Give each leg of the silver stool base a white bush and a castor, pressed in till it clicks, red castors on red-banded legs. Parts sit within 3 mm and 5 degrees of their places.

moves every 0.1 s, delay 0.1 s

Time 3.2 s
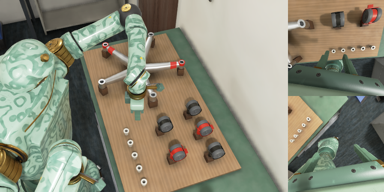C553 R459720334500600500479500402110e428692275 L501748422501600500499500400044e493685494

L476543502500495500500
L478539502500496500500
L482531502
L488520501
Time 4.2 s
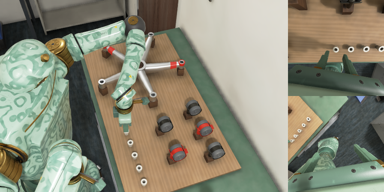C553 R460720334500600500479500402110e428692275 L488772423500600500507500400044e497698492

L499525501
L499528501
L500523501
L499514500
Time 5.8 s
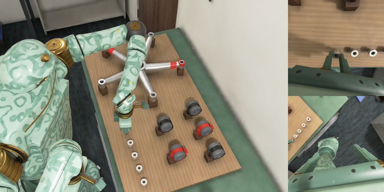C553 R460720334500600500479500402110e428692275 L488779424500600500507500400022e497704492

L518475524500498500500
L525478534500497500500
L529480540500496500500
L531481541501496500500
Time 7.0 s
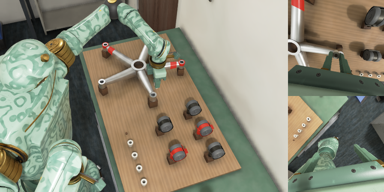C553 R459720334500600500479500402110e428692275 L523758470500600499522499402022e475699524

L533497544501496500500
L533497544501496499500
L533498544501496499500
L533497543501496499500
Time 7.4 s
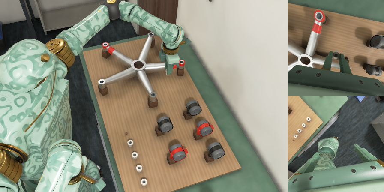C553 R460720334500600500479500402110e428692275 L536757489500600499527499404022e473700525

L533497543501496499500
L532497542501497499500
L528498536
L521499526
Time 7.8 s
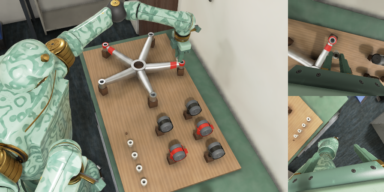C553 R460720334500600500479500402110e428692275 L549756507500600499532499405022e477701522

L512499515
L505499506
hold
hold
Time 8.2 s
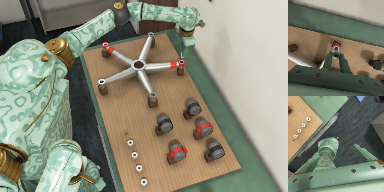C553 R460720334500600500479500402110e428692275 L554755513500600500532500405022e481702518

hold
hold
L500506499
L499513499
L499516499
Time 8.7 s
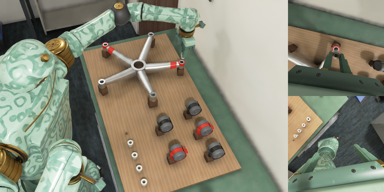C553 R459720334500600500479500402110e428692275 L554756512500600500532500405022e481702518

L499514500
L499511500
L499510500
L500509500
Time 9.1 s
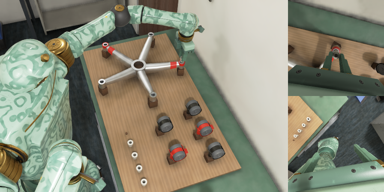C553 R460720334500600500479500402110e428692275 L554763512500600500532500405022e481705519

L500509500
L500512500
L500513500
L500514500
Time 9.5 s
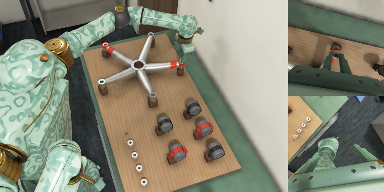C553 R459720334500600500479500402110e428692275 L553765512501600500532500405022e481706519

L500516500
L500517500
L500516500
L500514500
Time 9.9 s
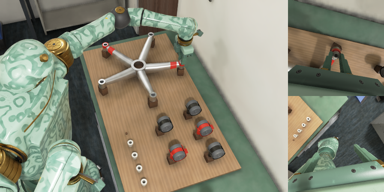C553 R459720334500600500479500402110e428692275 L553768512501600500532500405022e481707519

hold
hold
L500507500
L500500500499500502522
L500499500
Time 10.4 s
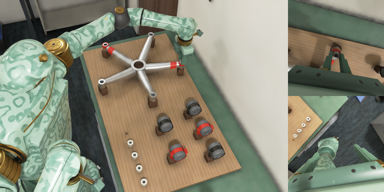C553 R459720333500600500479500402110e428692275 L553768512501600501532500405022e481707519

L500497500500500500500
hold
L499496499
L499489498e500492500
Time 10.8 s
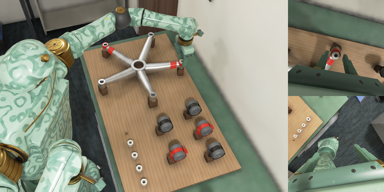C553 R459720334500600500479500402110e428692275 L554768512500600500532500405044e481707519

L497481494
L490481485
L483488475500501500500
L477496463500503500500
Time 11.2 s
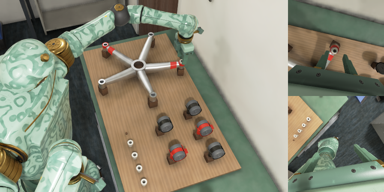C553 R459720334500600500479500402110e428692275 L552762509501600500532500405044e480704520

L472501454500504501500
L470503451500504501500
L469503450499504501500
L469503450499504500500
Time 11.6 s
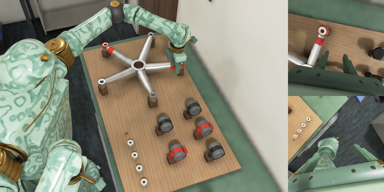C553 R459720334500600500479500402110e428692275 L542762492500600501527501404044e476703523

L469503449499504500500e505495495
L470502450500504501500e509492490
L470502450500504501500
L470503450499504501500
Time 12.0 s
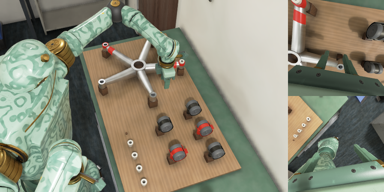C553 R460720334500600500479500402110e428692275 L530763471501600501522501402044e478701522

L469505449499504501500
L470506450499504500500
L470509450499504500500
L471511452499504500500
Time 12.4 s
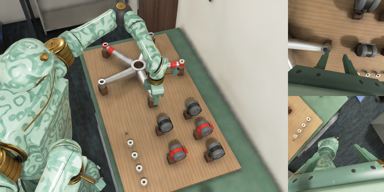C553 R460720334500600500479499402110e427691275 L517765450500600500516500401044e485699514

L471512452500504500500
L471513452500504500500
L471513452499503500500
L471513453499503500500
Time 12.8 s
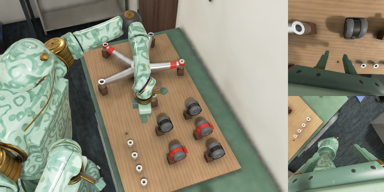C553 R460720334500600500479499402110e427691275 L506770430500600501511501401044e494699499

L473512455
L478510464
L485507475
L493503488
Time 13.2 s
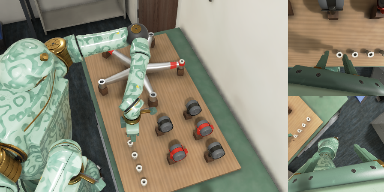C553 R460720334500600500479500402110e427691275 L495775412500600501508501400044e500700481

hold
hold
hold
hold
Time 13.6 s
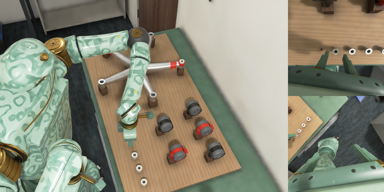C553 R460720334500600500479500402110e427691275 L493776409500600500508500400044e501700478

L499508500
L498516500
L498518501
L499514501
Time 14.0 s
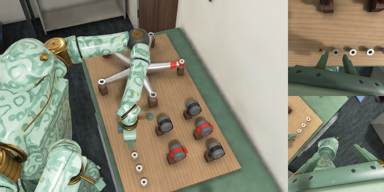C553 R459720334500600500479500402110e427691275 L493779409500600500508500400044e501703478

L499509501
L499505500
hold
hold
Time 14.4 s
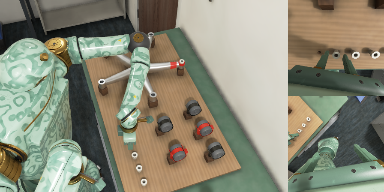C553 R459720334500600500479500402110e427691275 L493783409500600500508500400044e501706477

L499499500500500500460
L499499500500501500460
L500499500500501500470
hold
